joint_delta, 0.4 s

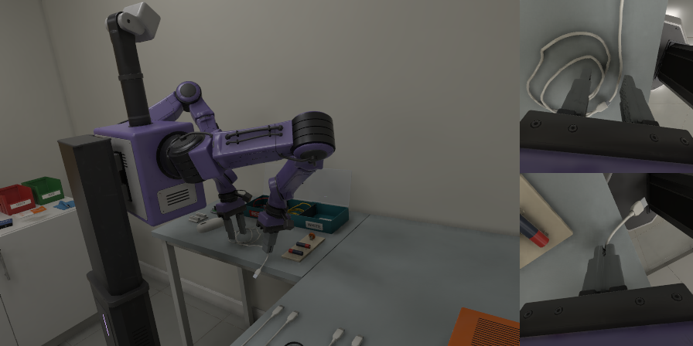R joints 111 59 36 130 79 56 139, 304 -189 38, -20 24 -95, -97 8 22, 2. L joints 121 -6 43 120 88 30 15, 304 -25 42, 0 -14 -99, -100 -3 0, 40. Torso joints 760. Base. Camera -336 -1012 573, 60 76 -26, 76 -64 -12

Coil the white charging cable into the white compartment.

R500500500500501500499498 L480474488480495508506509 B500500500
